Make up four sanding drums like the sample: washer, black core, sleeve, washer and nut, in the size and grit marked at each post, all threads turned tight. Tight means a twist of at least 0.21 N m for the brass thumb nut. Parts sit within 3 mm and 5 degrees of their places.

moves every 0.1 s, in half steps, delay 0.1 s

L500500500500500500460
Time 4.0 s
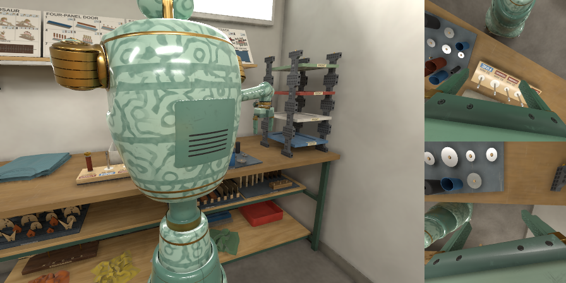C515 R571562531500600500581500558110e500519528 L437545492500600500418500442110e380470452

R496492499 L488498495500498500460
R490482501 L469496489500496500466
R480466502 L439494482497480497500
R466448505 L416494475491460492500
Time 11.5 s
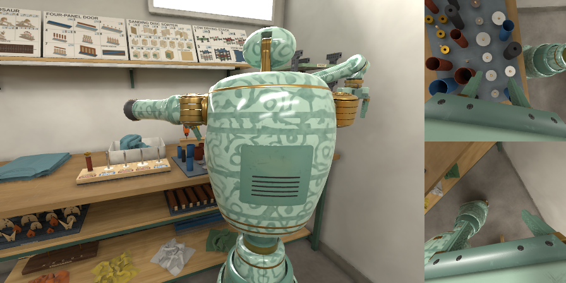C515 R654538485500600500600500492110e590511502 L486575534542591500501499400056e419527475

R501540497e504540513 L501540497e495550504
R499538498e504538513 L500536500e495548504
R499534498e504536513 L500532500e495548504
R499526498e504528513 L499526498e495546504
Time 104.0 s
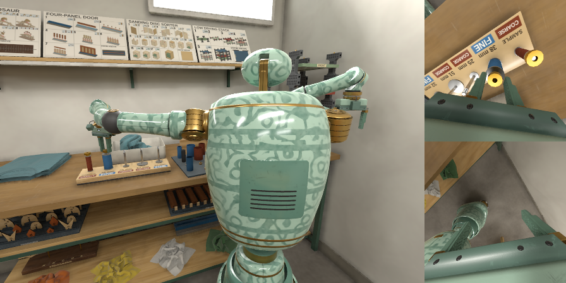C515 R654548485500600501600500492110e591521506 L365582507500600500402500519038e409533449

L502500499500388500500
L502500499500388500500
L500500500500386500500
L499498498501394502484
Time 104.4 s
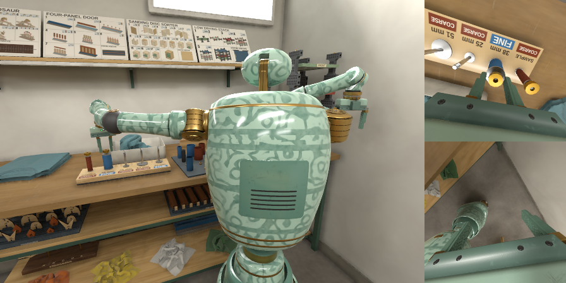C515 R654548485500600501600500492110e591521506 L365582507501600499419500442038e409533450

L499498498501432502500
L502498499502474499500
hold
L502498499500508500500
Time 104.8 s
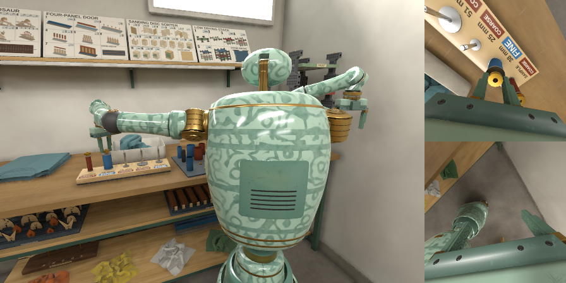C515 R654548485501600501600500492110e591521506 L365582507500600500440500420030e409533449

L502498499500546500490
L502498499500588500500
L500498500500610500500
L500498500500614500500
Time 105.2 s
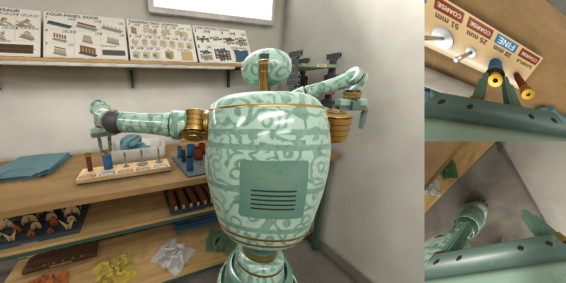C515 R654548485501600501600500492110e591521506 L365582507500600500408500460029e409533449

L500498500500614500500
L499498498498614501500
L499498498498614501500
L500498500500614500500
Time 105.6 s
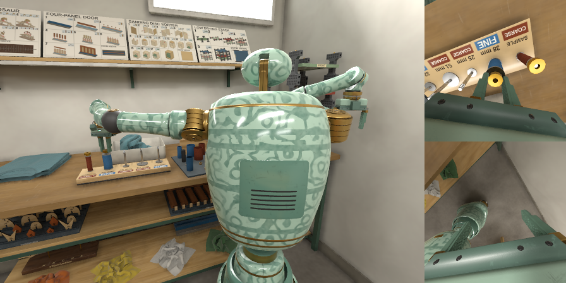C515 R654548485500600501600500492110e591521506 L366582507500600499409501541029e409533449

L500498500500614500500
L500498500500614500500
L500498500500614500500e499502498
L500498500500614500500
